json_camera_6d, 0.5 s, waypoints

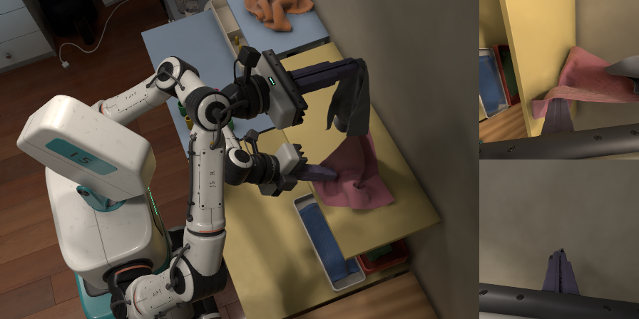R 186 -157 893, 91 -30 30, 41 79 -45, 2. L 209 34 1210, 85 7 53, 45 -64 -62, 0. Base. Camera 1515, -9 -47 -88
{"right": {"position": [0.186, -0.157, 0.893], "rotation": [0.102, -0.535, -0.839, 0.411, 0.790, -0.454], "gripper": 0.002}, "left": {"position": [0.209, 0.034, 1.210], "rotation": [-0.293, -0.763, 0.576, 0.446, -0.642, -0.624], "gripper": 0.000}, "base": [0.000, 0.000, 0.000]}

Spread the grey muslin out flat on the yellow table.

{"right": {"position": [0.186, -0.157, 0.893], "rotation": [0.102, -0.535, -0.839, 0.410, 0.791, -0.454], "gripper": 0.000}, "left": {"position": [0.187, 0.028, 1.196], "rotation": [-0.356, -0.568, 0.742, 0.322, -0.820, -0.473], "gripper": 0.014}, "base": [0.000, 0.000, 0.000]}
